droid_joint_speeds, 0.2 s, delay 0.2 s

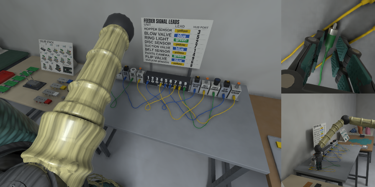R joints 104 -8 44 73 -56 -51 15, 779 206 22, 0 0 -100, 74 -68 0, 24. Torso joints 752. Base. Camera 114 -407 722, 64 30 -70, 37 -93 -7

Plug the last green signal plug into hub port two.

[0.00, 0.00, 0.00, 0.00, 0.00, 0.00, 0.00, 0.92, 0.000, 0.000, 0.000, 0.00]
